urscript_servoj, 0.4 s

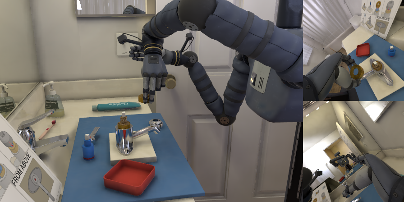R joints 6 14 19 141 43 -53 64, 494 -227 290, 62 78 -5, 75 -58 30, 96, tips 15 -12 123, 21 106 124, 4 106 125, -13 107 122, -28 104 102. L joints 117 -2 -110 82 110 -110 169, 484 14 191, 7 -1 -100, 7 -100 1, 41, tips 15 -16 125, 24 -73 125, 6 -70 125, -10 -43 56, -22 -42 51. Torso joints 622. Base. Camera 493 870 453, -2 -95 -31, -100 3 -1
servoj([0.1101, 0.2509, 0.3236, 2.4580, 0.7584, -0.9226, 1.1095]) # right
rq_move(0) # right
set_thumb([0.015, -0.012, 0.123]) # right
set_index([0.021, 0.106, 0.124]) # right
set_middle([0.004, 0.106, 0.125]) # right
set_ring([-0.013, 0.107, 0.122]) # right
set_little([-0.028, 0.104, 0.102]) # right
servoj([2.0476, -0.0264, -1.9253, 1.4371, 1.9268, -1.9218, 2.9564]) # left
rq_move(147) # left
set_thumb([0.015, -0.016, 0.125]) # left
set_index([0.024, -0.073, 0.125]) # left
set_middle([0.006, -0.070, 0.125]) # left
set_ring([-0.010, -0.043, 0.056]) # left
set_little([-0.022, -0.042, 0.051]) # left
set_torso([0.622])
set_base([0.000, 0.000, 0.0000])

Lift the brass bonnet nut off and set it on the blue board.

servoj([0.1106, 0.2511, 0.3237, 2.4582, 0.7573, -0.9237, 1.1103]) # right
servoj([2.1967, -0.0239, -2.1725, 1.7453, 2.0692, -1.5969, 3.0061]) # left
rq_move(185) # left
set_thumb([0.015, -0.033, 0.122]) # left
set_index([0.023, -0.064, 0.124]) # left
set_middle([0.007, -0.064, 0.123]) # left
set_ring([-0.010, -0.042, 0.056]) # left
set_little([-0.021, -0.041, 0.052]) # left
set_base([0.000, 0.000, 0.0001])
